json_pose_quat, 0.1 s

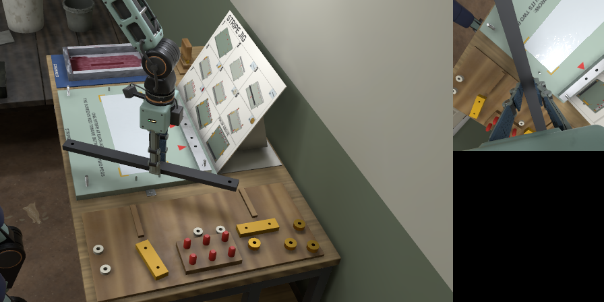R 485 -84 102, 1 -1 -100, 53 85 0, 29. Base. Camera 241 -1023 943, 32 71 -63, 94 -32 12
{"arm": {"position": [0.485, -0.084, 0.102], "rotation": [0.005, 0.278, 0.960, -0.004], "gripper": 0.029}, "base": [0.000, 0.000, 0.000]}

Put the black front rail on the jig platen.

{"arm": {"position": [0.456, -0.047, 0.103], "rotation": [-0.002, 0.357, 0.934, -0.004], "gripper": 0.001}}
